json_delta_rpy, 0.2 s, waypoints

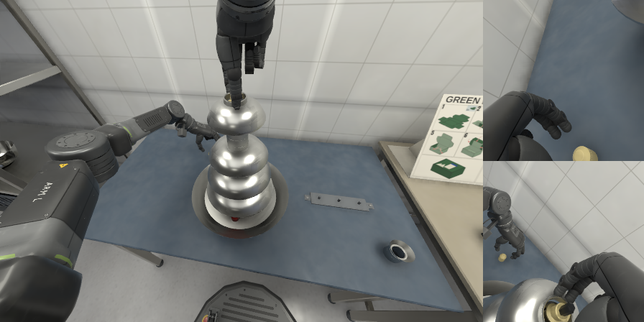R 433 82 429, 2 1 -100, 96 26 2, 38, tips 15 19 124, 24 72 126, 6 72 125, -11 42 57, -22 42 52. L 665 269 60, 0 0 -100, -50 87 0, 47, tips 15 -16 124, 24 -78 126, 6 -78 125, -10 -41 66, -22 -39 60. Base. Head 10 39. Camera 149 17 561, 67 13 -73, 17 -98 -2

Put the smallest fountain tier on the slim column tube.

{"right": {"position": {"x": 0.5, "y": 0.0, "z": -5.1}, "rotation": {"roll": -0.1, "pitch": 0.0, "yaw": 0.0}, "grip": 0.24, "thumb": {"thumb_x": 1.7, "thumb_y": 20.1, "thumb_z": -4.4}, "index": {"index_x": -1.2, "index_y": -10.5, "index_z": -2.2}, "middle": {"middle_x": -0.2, "middle_y": -8.5, "middle_z": -2.5}, "ring": {"ring_x": -0.2, "ring_y": 0.1, "ring_z": -0.4}, "little": {"little_x": 0.5, "little_y": -0.2, "little_z": 0.6}}, "left": {"position": {"x": 0.0, "y": 0.0, "z": 0.1}, "rotation": {"roll": 0.0, "pitch": 0.1, "yaw": 0.0}, "thumb": {"thumb_x": 0.2, "thumb_y": -0.3, "thumb_z": 0.0}, "index": {"index_x": 0.0, "index_y": 0.3, "index_z": 0.0}, "middle": {"middle_x": 0.0, "middle_y": 0.3, "middle_z": 0.0}, "ring": {"ring_x": 0.0, "ring_y": -0.1, "ring_z": 0.1}, "little": {"little_x": 0.5, "little_y": -0.5, "little_z": -0.4}}}
